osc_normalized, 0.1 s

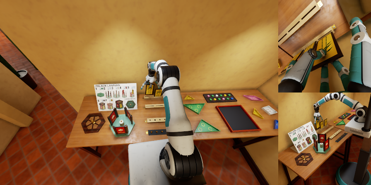R 746 -35 1034, -1 0 -100, 100 -7 -1, 1, tips 0 -7 146, 92 -30 144, 6 7 147, -5 7 148, -89 -29 145. Base. Camera 21 177 1816, 64 -8 -77, -13 -99 0

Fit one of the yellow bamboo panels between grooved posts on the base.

[-0.026, 0.031, 0.036, 0.000, 0.002, -0.014, 0.88, 0.000, 0.000, 0.000, -0.012, 0.004, 0.006, 0.000, 0.000, 0.000, 0.000, 0.000, 0.000, 0.000, 0.000, 0.000, 0.000, 0.000, 0.000]
